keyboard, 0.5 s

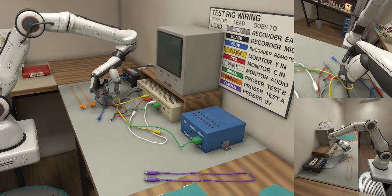R -179 457 1028, 11 94 -32, -94 0 -33, 3, tips 24 49 154, 25 85 157, 9 62 105, -14 57 94, -30 55 84. Base. Camera 519, 0 40 92, 100 0 0

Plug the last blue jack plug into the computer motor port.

> a22 f24 s20 i1 e20 l1 x1
